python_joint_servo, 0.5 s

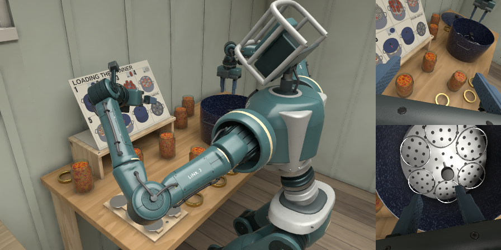R joints 126 61 -116 101 -72 94 -60, 439 -331 251, -1 0 -100, -99 -11 1, 50. L joints 34 78 4 108 132 -77 -32, 400 293 404, 37 -83 -43, -91 -42 3, 110. Torso joints 308. Base. Camera -295 880 765, 56 -69 -45, -77 -64 1
right.servo_j([2.203, 1.070, -2.019, 1.759, -1.259, 1.641, -1.046])
right.gripper.move(0.050)
left.servo_j([0.587, 1.366, 0.069, 1.885, 2.308, -1.336, -0.555])
left.gripper.move(0.110)
torso.move(0.308)
base.move(0.000, 0.000, 0.000)

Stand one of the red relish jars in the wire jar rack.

right.servo_j([2.204, 1.069, -2.019, 1.758, -1.258, 1.642, -1.046])
left.servo_j([0.963, 1.168, -0.404, 1.808, 2.128, -1.487, -0.462])
